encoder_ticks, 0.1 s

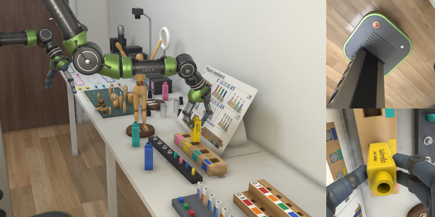R joints 20 20 70 9 -55 164, 610 -399 131, -7 1 -100, -99 12 7, 25, tips 0 -21 145, 12 22 146, -12 22 146. L joints -2 -43 132 34 -67 119, 236 159 169, 0 0 -100, 57 -82 0, 126, tips 0 75 145, 12 -74 147, -12 -74 147. Torso joints 754. Base. Camera -174 -1576 697, 45 83 -34, 88 -47 1
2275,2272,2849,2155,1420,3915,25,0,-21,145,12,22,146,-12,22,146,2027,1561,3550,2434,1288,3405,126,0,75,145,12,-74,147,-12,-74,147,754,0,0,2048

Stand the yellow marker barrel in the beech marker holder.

2266,2271,2837,2151,1438,3922,10,0,-10,141,12,13,143,-12,13,143,2027,1561,3550,2434,1288,3405,126,0,75,145,12,-74,147,-12,-74,147,754,0,0,2048
